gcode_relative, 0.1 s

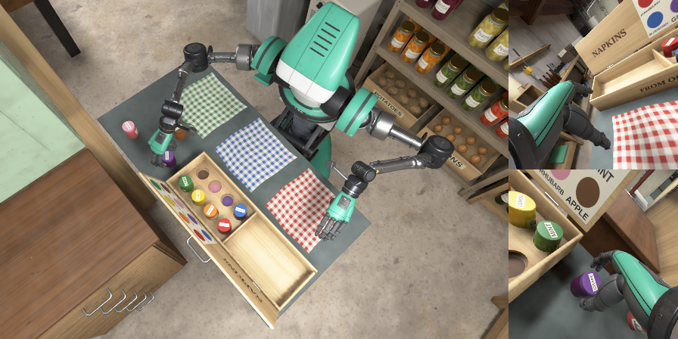R 643 -308 64, 1 1 -100, 100 2 1, 69, tips 15 5 125, 24 89 126, 6 89 126, -10 40 66, -22 39 60. L 522 328 155, 35 2 -94, -94 -7 -35, 96, tips 15 12 123, 21 -106 124, 4 -106 125, -13 -107 122, -28 -104 102. Base. Camera 902 237 1264, -33 -18 -93, -59 81 5

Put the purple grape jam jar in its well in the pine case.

T1 G91 G1 X0.0 Y0.0 Z0.0 A0.0 B0.0 C0.0 S53.6
T1 M100 (thumb) 0.0 4.7 0.0
T1 M100 (index) 0.0 -4.6 0.0
T1 M100 (middle) 0.0 -4.7 0.0
